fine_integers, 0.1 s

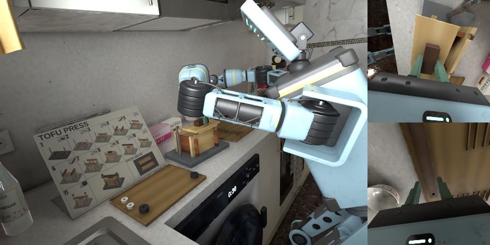R 618 -421 77, -1 0 -100, -98 20 1, 41. L 496 41 166, 0 0 -100, 95 -31 0, 29. Base. Camera 70 908 459, 49 -82 -29, -87 -48 -11
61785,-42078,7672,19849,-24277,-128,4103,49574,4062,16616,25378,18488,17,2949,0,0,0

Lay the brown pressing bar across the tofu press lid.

61774,-42041,7704,19847,-24280,-126,4103,49850,3969,16690,25379,18487,22,111,-7,-2,0
